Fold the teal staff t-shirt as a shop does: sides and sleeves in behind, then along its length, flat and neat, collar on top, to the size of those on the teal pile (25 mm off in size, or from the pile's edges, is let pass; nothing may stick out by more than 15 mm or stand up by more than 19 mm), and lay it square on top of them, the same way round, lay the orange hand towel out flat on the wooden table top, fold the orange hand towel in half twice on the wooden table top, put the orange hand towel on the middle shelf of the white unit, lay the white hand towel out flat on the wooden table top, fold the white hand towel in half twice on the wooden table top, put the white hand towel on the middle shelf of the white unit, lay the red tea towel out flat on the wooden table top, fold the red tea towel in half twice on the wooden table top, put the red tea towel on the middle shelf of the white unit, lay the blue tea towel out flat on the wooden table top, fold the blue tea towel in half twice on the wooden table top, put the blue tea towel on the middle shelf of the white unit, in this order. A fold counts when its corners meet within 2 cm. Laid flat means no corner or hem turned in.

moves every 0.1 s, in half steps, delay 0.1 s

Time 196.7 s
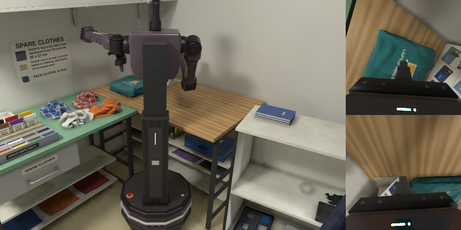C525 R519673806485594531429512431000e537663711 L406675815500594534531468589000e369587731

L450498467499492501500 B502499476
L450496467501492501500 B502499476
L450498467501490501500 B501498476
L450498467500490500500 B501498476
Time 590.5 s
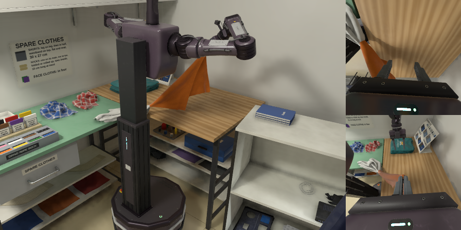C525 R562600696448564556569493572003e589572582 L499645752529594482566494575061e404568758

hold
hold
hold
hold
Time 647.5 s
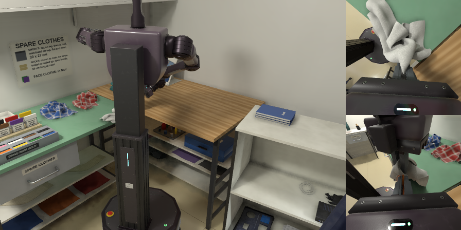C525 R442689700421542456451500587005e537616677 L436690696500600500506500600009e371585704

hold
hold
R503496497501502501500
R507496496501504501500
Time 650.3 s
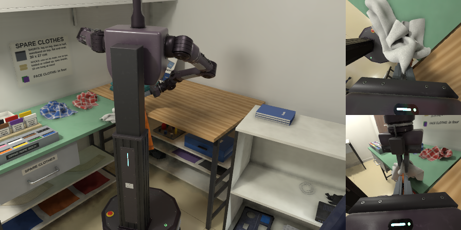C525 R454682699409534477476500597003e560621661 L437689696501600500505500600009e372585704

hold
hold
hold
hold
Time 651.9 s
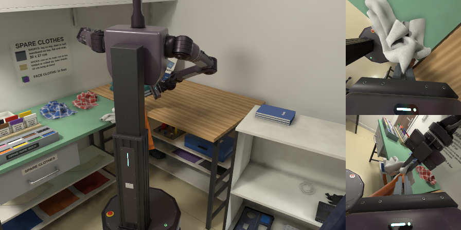C525 R454682699409534478460426554003e562616664 L437689696501600500505500600009e372585704

R513500502566474514500
R513500499567474515500
R513502499567476515500
R514502501566476514500
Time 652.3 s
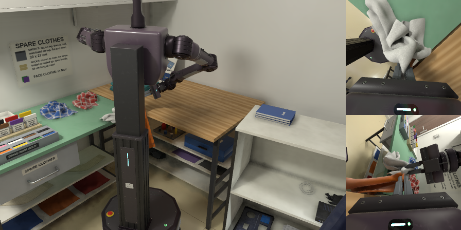C525 R454682699408533478466406498004e562612666 L437690696501600500505500600009e372585704

R514502501566474514500
R514502501566474514500
R514504501566474514500e496472517
R513502502569474514500
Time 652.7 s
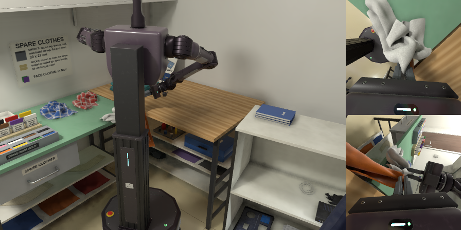C525 R454682699408533477480413454004e561608669 L437690696501600500505500600009e372585704

R513502502569476514500
R514504501562478512500
R514504501538486507500
hold
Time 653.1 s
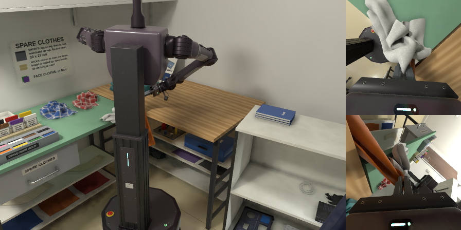C525 R454682699408533477497438422003e560605671 L437690696501600500505500600009e372585704

hold
R514504504503500497500
hold
hold
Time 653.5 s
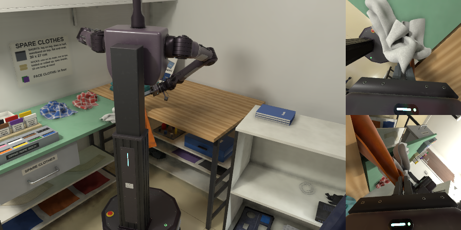C525 R454682699408533477498439421003e560605671 L437690696501600500505500600009e372585704

hold
hold
hold
hold
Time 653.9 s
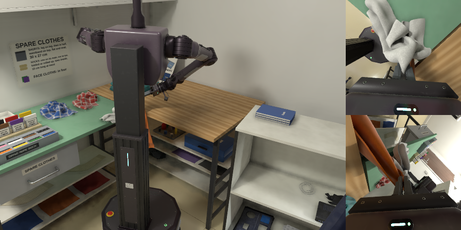C525 R454682699408533477498439421003e560605671 L437690696501600500505500600009e372585704

hold
hold
hold
hold
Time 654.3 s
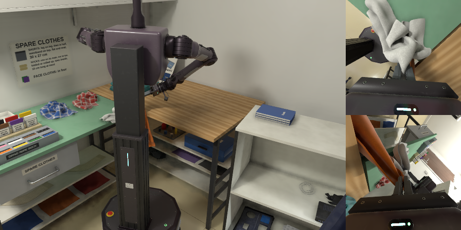C525 R454682699408533477498439421003e560605671 L437690696501600500505500600009e372585704

hold
hold
hold
hold
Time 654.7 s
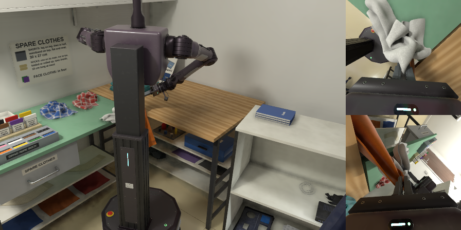C525 R454682699408533477498439421003e560605671 L437690696501600500505500600009e372585704

hold
hold
hold
hold
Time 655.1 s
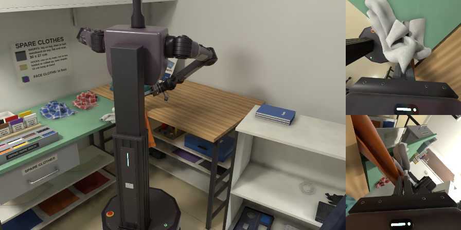C525 R454682699408533477498439421003e560605671 L437690696501600500505500600009e372585704

hold
hold
hold
hold
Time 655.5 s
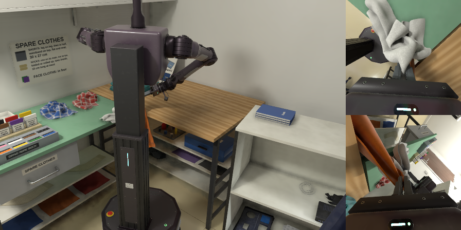C525 R454682699408533477498439421003e560605671 L437690696501600500505500600009e372585704

hold
hold
hold
hold
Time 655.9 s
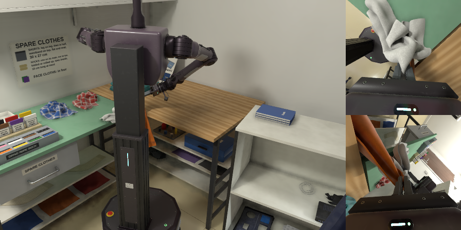C525 R454682699408533477498439421003e560605671 L437690696501600500505500600009e372585704

hold
hold
hold
hold
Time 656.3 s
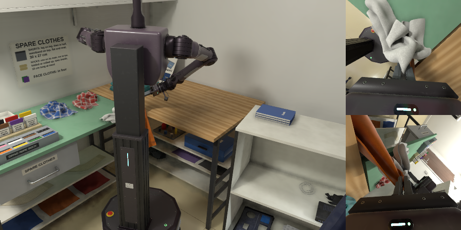C525 R454682699408533477498439421003e560605671 L437690696501600500505500600009e372585704

hold
hold
hold
hold
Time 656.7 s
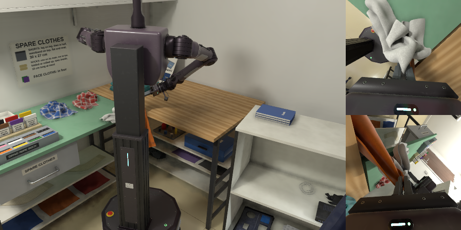C525 R454682699408533477498439421003e560605671 L437690696501600500505500600009e372585704

hold
R504506499
R497508497495502494500
R499508499465514488500
R503504500435526481500
R507502499419530478500
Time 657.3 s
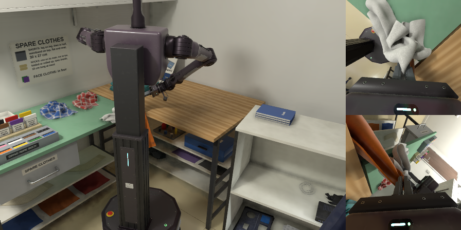C525 R452683699409533477489426433003e560607670 L436690696500600500505500600009e372585704

R507500499416530478500
R506502500416532478500
R506502500415532477500
R504500499416532478500
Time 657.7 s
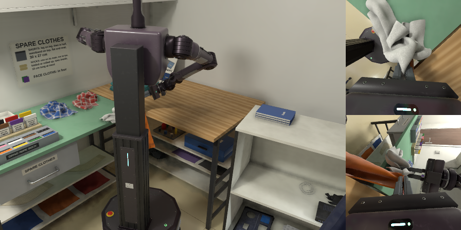C525 R453683699409534477467406494003e561612667 L436690695500600500505500600009e372585704

R504500499416532478500
R504500499416532478500
R504500499416532478500
R504500499415530479500
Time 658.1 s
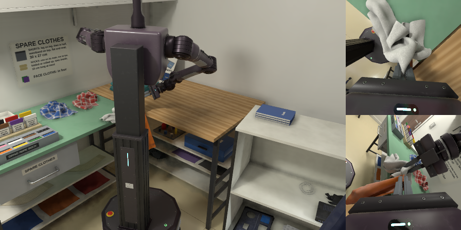C525 R453683699409534478460435564003e561618663 L436690695500600500506500600009e371585704

R504500499415530479500e492516494
R503500497416532478500
R503500497422530478533
R503498497451518487500
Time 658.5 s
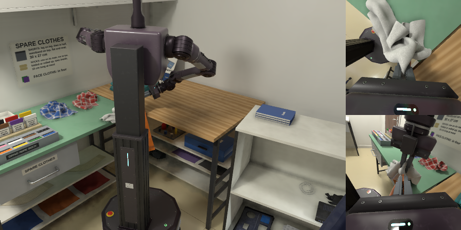C525 R453683699409534478471485595003e560622661 L436690695500600500506500600009e371585704

R501498499483506496500
hold
hold
hold
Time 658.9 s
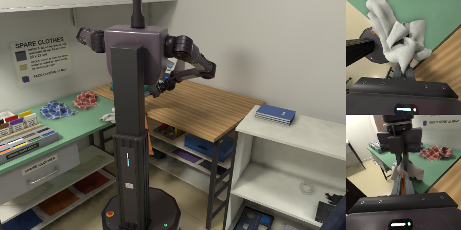C525 R453683699409534477476500597025e559622660 L436690695500600500506500600009e371585704

hold
hold
R503498497500500500504
R517492501
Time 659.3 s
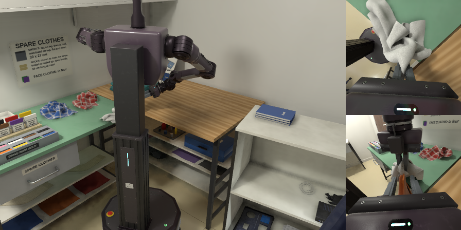C525 R453683699409534477476500597040e560622660 L436690695500600500506500600009e371585704

R532486506500500500507 L500496497
R550478512 L500490497
R562474512501500501504 L501484499
R560480511501502499500 L503478497500500494500
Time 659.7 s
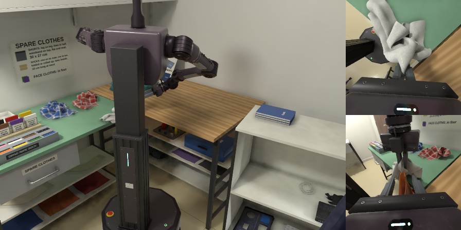C525 R462680702409534478476500597051e565618659 L436689695500600500506500600009e371584704

R555486508500504497500 L504470496499500490500
R548490506501508499500 L506456498499502487500
R542494503501508499504 L510442499500502484500
R541496501500508497500 L513430499498502483500e461468468
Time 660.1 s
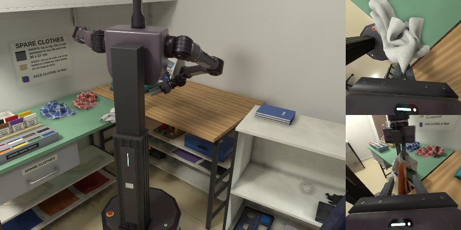C525 R473677704408536482481500598055e571615654 L437681695508600500506500600009e363581698

R540494502500510497500 L515420502498502483500
R538496501500510497500 L518414503498502483500
R537496502500510497505 L518412503497502484500
R534496502500510497500 L517414504497502484500
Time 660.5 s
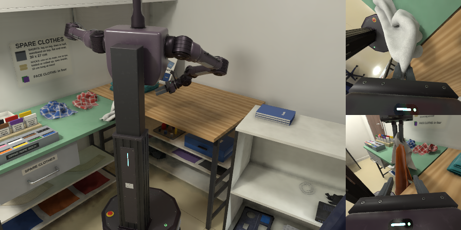C525 R483676705408538490489500599060e576613648 L441661696522597498507500600009e354575690

R534496502500510497500 L514418506498502483500
R533496501 L512422508498502480500
R531496502500504500500 L511426509497504479500
R530498503501504499500e509484495 L511428512497504476500
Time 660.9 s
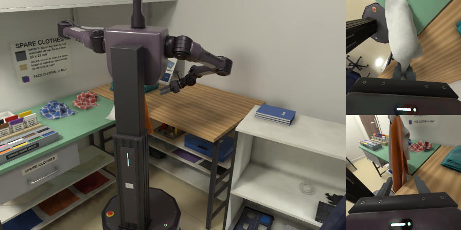C525 R490675706408539494494500600060e580612644 L443643698536593496509501600009e347573681

R530498503500504497500 L512428513497502476500
R530496503 L512430513499502477500
R528496502500504500500 L512430513499504477500
R528496502500504500500 L512428513497504476500
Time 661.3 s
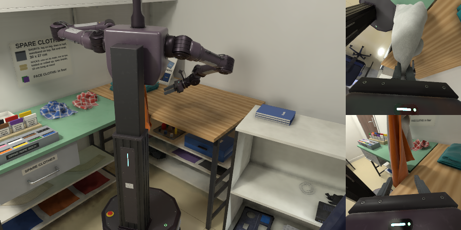C525 R496675706409541496496500600060e582609642 L445630701550586494511501599009e343574673

R528496502500504497500 L513428515497502476500
R527496503 L512428516499502477500
R525498502501504499500 L510430518499504477500
R524498500 L512430519497504476500
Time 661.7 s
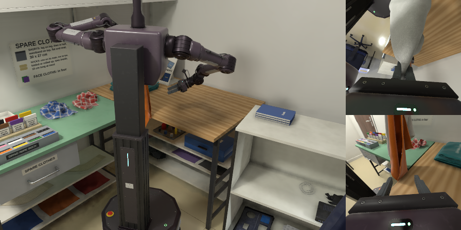C525 R503675708409542500500500600060e584607640 L448612706566575491513500599009e341575669

R521498500500502500500 L512432519497502479500
R517498501499502499500 L507444517500502482500
R511500501 L505460512500502484500
R506498500500502500500 L504478504
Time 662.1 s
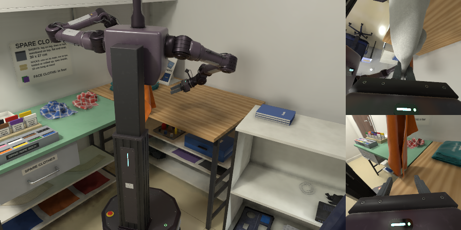C525 R506675708409542501501500600060e584606640 L450601710574566489514500599009e340575668

R501498499 L501492499
hold
hold
hold
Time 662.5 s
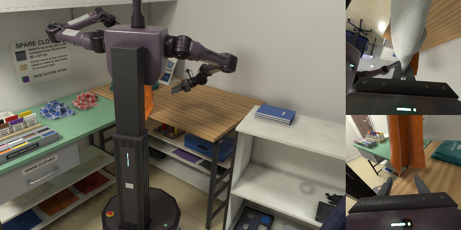C525 R507675708409542502502500600060e584606639 L450600710576564489514500599009e340575668

hold
hold
hold
hold
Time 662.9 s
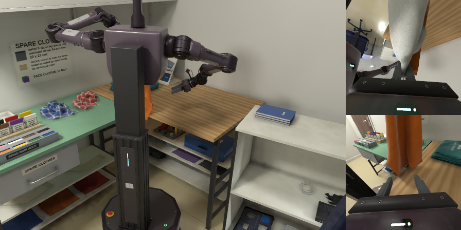C525 R507675708409542502502500600060e584606639 L450600710576564489514500599009e340575668

hold
hold
hold
hold
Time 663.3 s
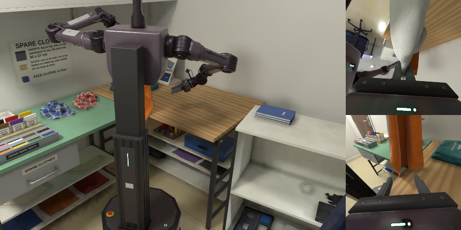C525 R507675708409542502502500600060e584606639 L450600710576564489514500599009e340575668

hold
hold
hold
hold
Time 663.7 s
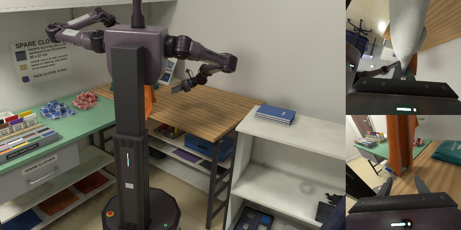C525 R507675708409542502502500600060e584606639 L450600710576564489514500599009e340575668

hold
hold
hold
hold
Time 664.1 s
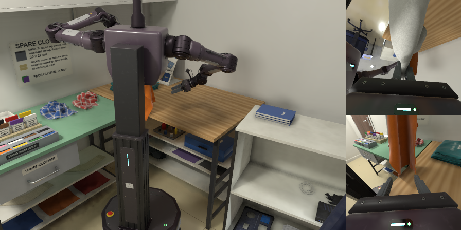C525 R507675708409542502502500600060e584606639 L450600710576564489514500599009e340575668

hold
hold
hold
hold
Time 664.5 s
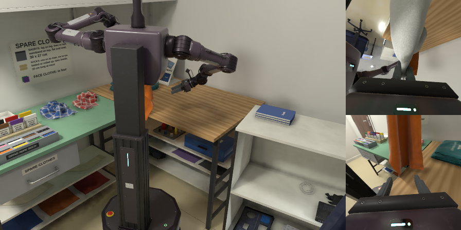C525 R507675708409542502502500600060e584606639 L450600710576564489514500599009e340575668

hold
hold
hold
hold
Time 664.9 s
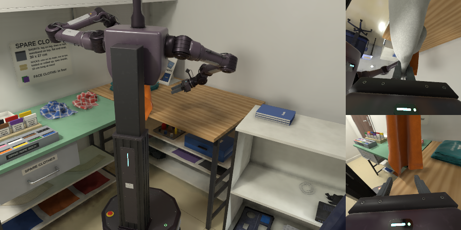C525 R507675708409542502502500600060e584606639 L450600710576564489514500599009e340575668

hold
hold
hold
hold
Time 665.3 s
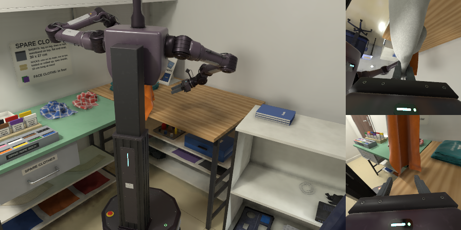C525 R507675708409542502502500600060e584606639 L450600710576564489514500599009e340575668

hold
hold
hold
hold
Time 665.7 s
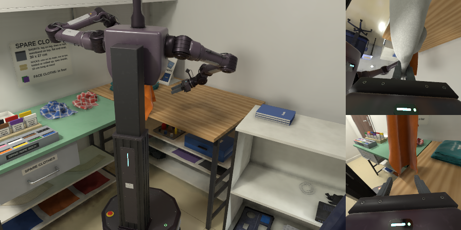C525 R507675708409542502502500600060e584606639 L450600710576564489514500599009e340575668

hold
hold
hold
hold
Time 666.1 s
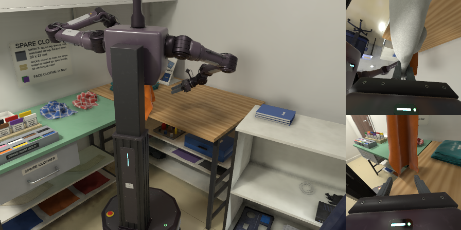C525 R507675708409542502502500600060e584606639 L450600710576564489514500599009e340575668

hold
hold
hold
hold
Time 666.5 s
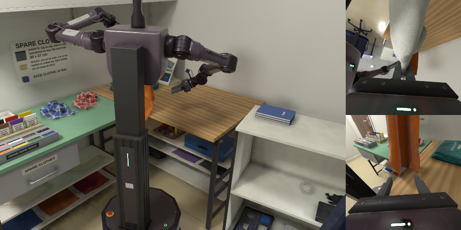C525 R507675708409542502502500600060e584606639 L450600710576564489514500599009e340575668

R487506512500498497500
R470514527502494496497
R453524544502490493500
R444530555502486490500
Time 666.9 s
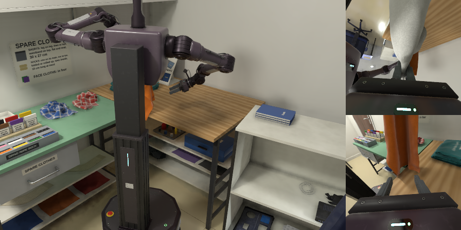C525 R501678714411545498497500600060e579608648 L450600710576564489514500599009e341575668

R441530555501486489500
R445530549501486489496
R451528541502486490500
R457526536502486490500
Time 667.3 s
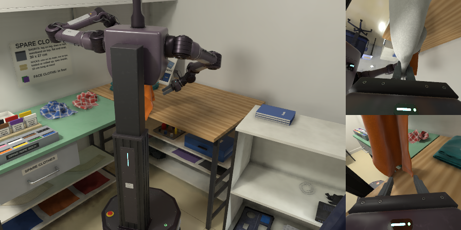C525 R487686727415552487485500599055e563609667 L450600711576564489514500599009e340575668

R463528530502488490500
R467526526502488490496
R472524520502490493500
R475520514502494496497
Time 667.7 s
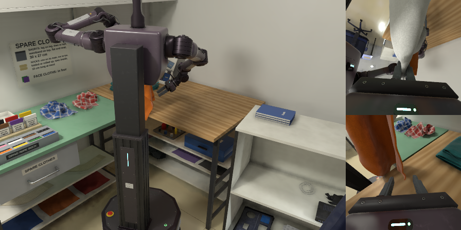C525 R481691732420556481477500597051e544608678 L450600711576564489514500599009e340575668

R474522501
R471522494501500499497
R470520487
R470516481
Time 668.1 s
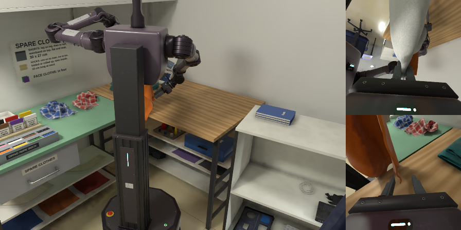C525 R473697732421557480476500597045e537610679 L450600710576564489514500599009e340575668

R474514480
R485510484
R494502490
hold
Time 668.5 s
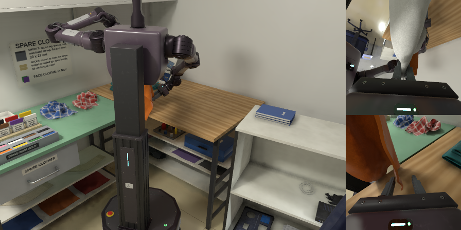C525 R470699730421557480476500597045e537613678 L450600710576564489514500599009e340575668

hold
R502498496500500500475
hold
hold
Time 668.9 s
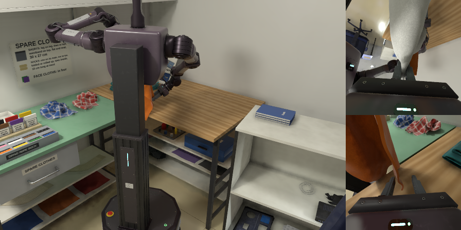C525 R470699730421557480476500597034e537613678 L450600710576564489514500599009e340575668

hold
hold
hold
R502498496500500500480
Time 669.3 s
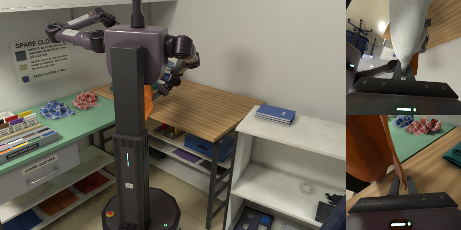C525 R470699730421557480476500597020e537613678 L450600710576564489514500599009e340575668

hold
hold
hold
hold
